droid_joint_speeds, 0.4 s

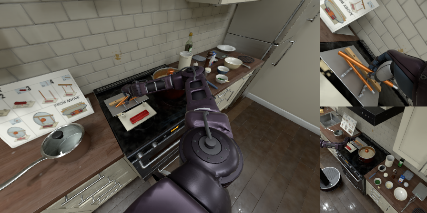R joints 80 66 -101 97 22 -40 72, 585 -346 106, 31 -15 -94, 95 -3 32, 7, tips 13 31 105, 20 50 105, 6 50 106, -8 33 50, -17 33 45. Torso joints 773. Base. Camera 99 -66 578, 41 -53 -74, -79 -61 0

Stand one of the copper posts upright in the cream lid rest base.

[0.04, 0.02, -0.07, 0.36, -0.52, -0.29, -0.20, 1.00, 0.000, 0.000, 0.000, 0.000, 0.000, 0.000, 0.000, 0.000, 0.000, -0.002, 0.002, -0.002, -0.001, 0.003, -0.002, -0.003, 0.000, 0.000, 0.000]
